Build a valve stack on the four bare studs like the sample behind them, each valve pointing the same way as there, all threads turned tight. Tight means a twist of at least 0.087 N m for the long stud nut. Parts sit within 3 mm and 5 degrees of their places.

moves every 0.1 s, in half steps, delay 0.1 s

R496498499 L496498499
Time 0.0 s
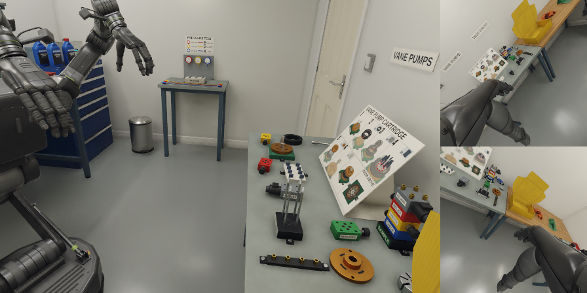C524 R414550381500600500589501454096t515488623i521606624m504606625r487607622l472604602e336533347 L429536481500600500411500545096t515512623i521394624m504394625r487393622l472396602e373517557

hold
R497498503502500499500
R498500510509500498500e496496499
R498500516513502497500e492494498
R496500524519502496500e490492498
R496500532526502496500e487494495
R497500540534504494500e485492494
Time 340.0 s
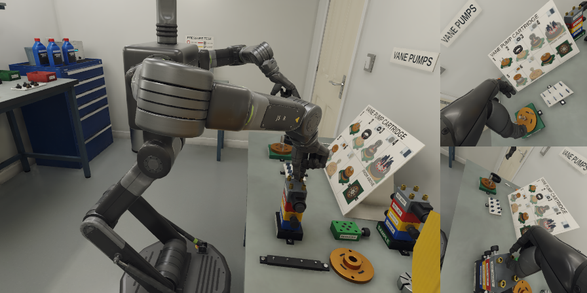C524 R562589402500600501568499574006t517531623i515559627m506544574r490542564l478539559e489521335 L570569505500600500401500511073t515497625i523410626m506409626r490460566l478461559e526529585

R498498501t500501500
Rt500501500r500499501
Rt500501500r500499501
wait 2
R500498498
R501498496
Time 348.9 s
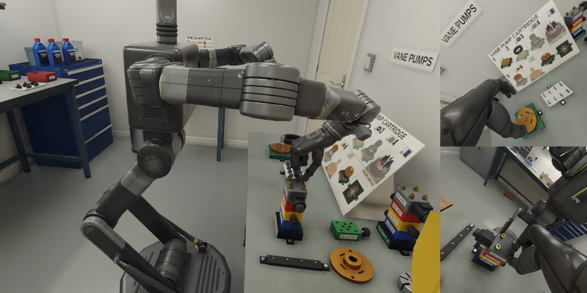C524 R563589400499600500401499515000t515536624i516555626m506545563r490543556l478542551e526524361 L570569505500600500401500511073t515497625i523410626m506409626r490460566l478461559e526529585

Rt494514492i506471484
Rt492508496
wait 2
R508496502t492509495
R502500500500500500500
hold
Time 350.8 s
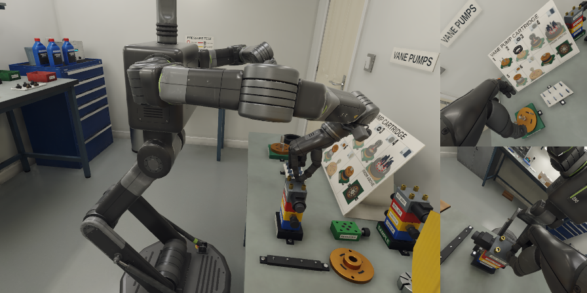C524 R561589400498600500401498516000t523542619i517551625m506545565r490542558l478541553e526524360 L570570505500600500401500511073t515497625i523410626m506409626r490460566l478461559e526529585

Rt496497501r500500502
hold
Rl501500501
Rt497498501
Rt497497502i498501500m500500501r500499501
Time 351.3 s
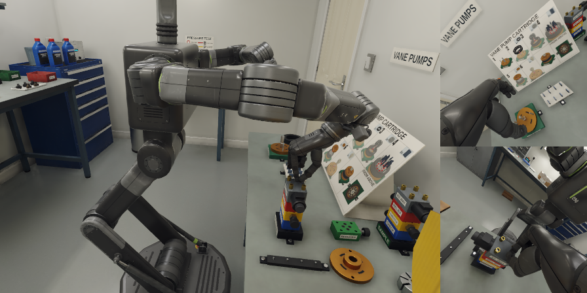C524 R561589400498600500401498516000t523541619i516552626m506544567r490542560l479540555e525524360 L570570505500600500401500511073t515497625i523410626m506409626r490460566l478461559e526529585

Rt496493502i497506501m500500504r500500502l500500502
Rt496489502i496514502m500500506r500500502l500500503
Rt495489503i497511502m500500505r500500502
R500500502t493490503i497509500r500500502
Rt493495503i497508500m500500501r500500502l500500502
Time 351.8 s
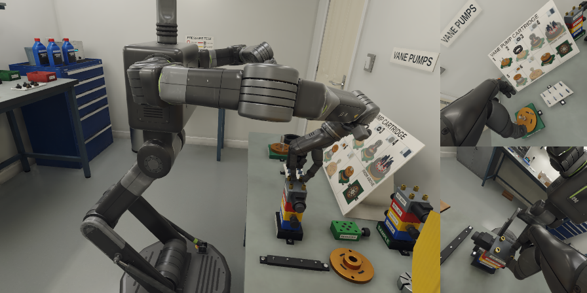C524 R561589400498600500401498516007t518530622i515561627m506543574r490541563l479540558e526524360 L571570505500600500401500511073t515497625i523410626m506409626r490460566l478461559e526529585

Rt497499502i498508499
Rt500501501i498507499r500499501
Rt501502500i497508499r500499501l500499501
hold
R496498501i497509501r500499501
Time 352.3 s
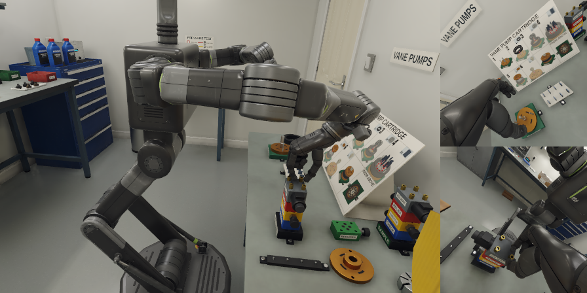C524 R562589400498600500401498516007t515530624i516561624m506544574r490540565l478539560e526524361 L571570506500600500401500511073t515497625i523410626m506409626r490460566l478461559e526529585

R498498501500498498500i497510501
R498492501i497510502
R498484501
R496476501t500501501
R496474501
R496480499i498503501
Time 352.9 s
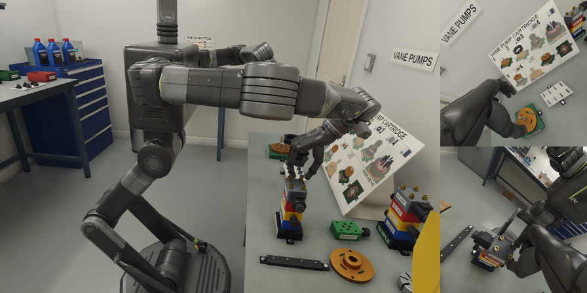C524 R562587400499600500401499515010t515530624i515567626m506544574r490540566l478539560e525523361 L570570506500600500401500511073t515497625i523410626m506409626r490460566l478461559e526529585

Ri499497501
Ri499494501
hold
Ri499496500
R498498500500496500500
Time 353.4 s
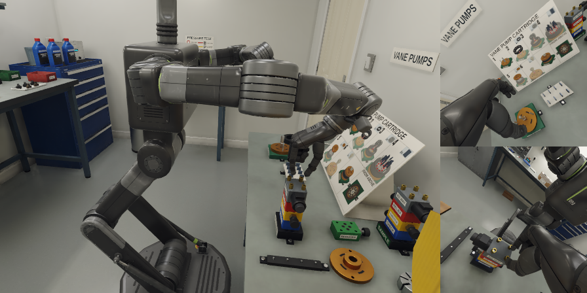C524 R562584400499600500401499515009t515531625i515565628m506543574r490540566l478539560e525522360 L571570506500600500401500511073t515497625i523410626m506409626r490460566l478461559e526529585

R498496500500482500500
R500498502500462500500
R501502502500436498500e520490527
R503508505500424498500e517476531
R501514502500438498500e514476526
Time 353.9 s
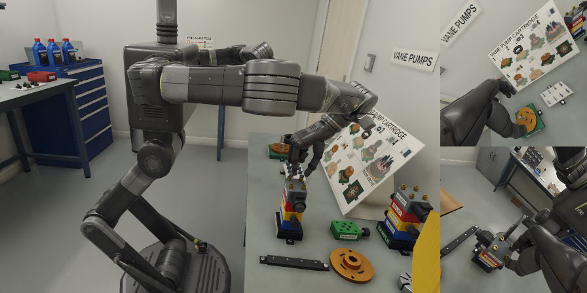C524 R562585400500600500401500485008t515531625i515564628m506543574r490540566l478539560e528521365 L570569505500600500401500511073t515497625i523410626m506409626r490460566l478461559e526529585

R500520502500462500500e508488516
R498520500500482500500
R499512498500492500500
hold
hold
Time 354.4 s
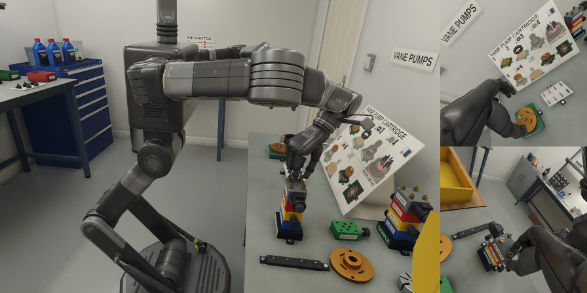C524 R563589401500600500408500461008t515531625i515564628m506543574r490540566l478539560e530519367 L570570506500600500401500511073t515497625i523410626m506409626r490460566l478461559e526529585

R496500499i499499499
hold
R498500500i499499498
Ri499500498
hold
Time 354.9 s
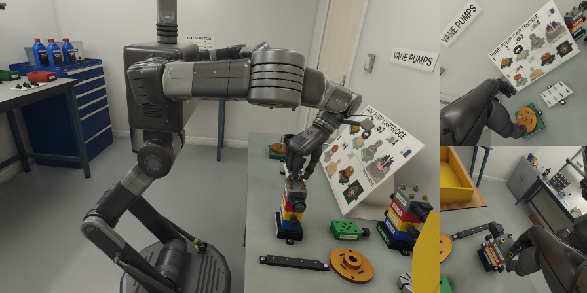C524 R563589401500600500408500461007t515531625i515562626m506544574r490540566l478539560e530520367 L570570506500600500401500511073t515497625i523410626m506409626r490460566l478461559e526529585

Ri498501501
Ri498501502
hold
hold
hold
Ri499501499
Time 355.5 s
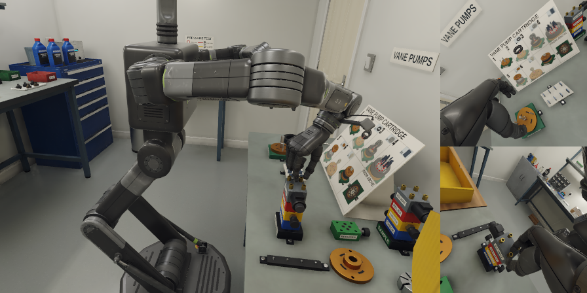C524 R563589401500600500408500461007t515531625i515562627m506544574r490540566l478539560e530520367 L570570506500600500401500511073t515497625i523410626m506409626r490460566l478461559e526529585

hold
Ri499501498
Rt499503500i499493500
R498498500500502500500t500506500i499494501
R498496500500504500500i500493500
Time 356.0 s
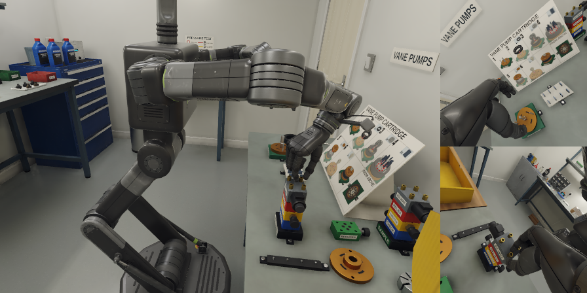C524 R563589401500600500408500462003t515534625i515560627m506544574r490540566l478539560e530520367 L570570506500600500401500511073t515497625i523410626m506409626r490460566l478461559e526529585

Rt500506500i500492498
R498498500500504500500t500506498i501489497
Rt501518493i503478492m500500498r500501498l501501498
Rt503528487i505469486m500500497r500500497
Rt504532485i503466483m500500497l501500497
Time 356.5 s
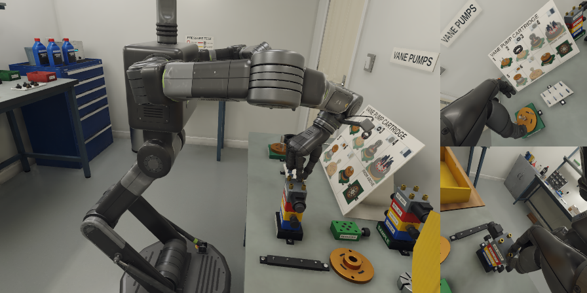C524 R563589400500600500407500464000t514537624i524549625m506544572r490540564l479540558e529520367 L570570506500600500401500511073t515497625i523410626m506409626r490460566l478461559e526529585

Rt506534484m500500497r500500497l501500497
Rt507531486i503470482m500500497r500500497
Ri504480487m500500497r500500497l500500498
Rt509528487m500500497r500500497l500500498
Rt508516494i500499499m500500497l500500498
